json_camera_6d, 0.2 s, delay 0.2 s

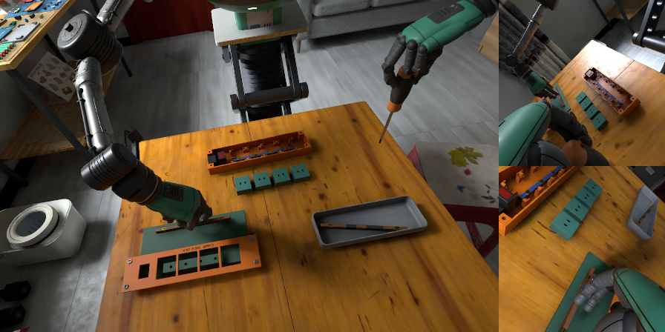R -147 117 581, -13 66 74, 98 -2 19, 46, tips 15 17 124, 24 78 126, 6 77 125, -10 40 66, -21 39 59. L 307 -174 507, 7 67 74, 100 -5 -5, 24, tips 14 -27 124, 23 -65 125, 6 -67 126, -10 -43 56, -21 -38 54. Base. Camera 1237, -10 -64 -77
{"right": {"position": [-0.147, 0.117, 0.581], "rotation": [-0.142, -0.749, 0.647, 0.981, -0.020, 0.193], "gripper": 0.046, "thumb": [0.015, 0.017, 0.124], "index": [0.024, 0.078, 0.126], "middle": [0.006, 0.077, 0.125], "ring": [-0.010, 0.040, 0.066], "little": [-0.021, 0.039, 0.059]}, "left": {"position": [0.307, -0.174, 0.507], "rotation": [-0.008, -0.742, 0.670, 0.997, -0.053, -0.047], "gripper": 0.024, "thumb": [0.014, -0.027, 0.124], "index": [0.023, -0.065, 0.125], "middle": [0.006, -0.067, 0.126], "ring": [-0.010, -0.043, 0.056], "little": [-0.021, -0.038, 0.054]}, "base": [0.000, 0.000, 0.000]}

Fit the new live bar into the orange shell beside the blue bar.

{"right": {"position": [-0.147, 0.126, 0.592], "rotation": [-0.141, -0.742, 0.655, 0.981, -0.016, 0.194], "gripper": 0.046, "thumb": [0.015, 0.017, 0.125], "index": [0.024, 0.078, 0.126], "middle": [0.006, 0.077, 0.125], "ring": [-0.011, 0.040, 0.066], "little": [-0.022, 0.040, 0.059]}, "left": {"position": [0.307, -0.174, 0.506], "rotation": [-0.008, -0.742, 0.670, 0.997, -0.053, -0.047], "gripper": 0.009, "thumb": [0.017, -0.054, 0.115], "index": [0.022, -0.054, 0.121], "middle": [0.006, -0.052, 0.120], "ring": [-0.011, -0.043, 0.055], "little": [-0.020, -0.038, 0.054]}, "base": [0.000, 0.000, 0.000]}
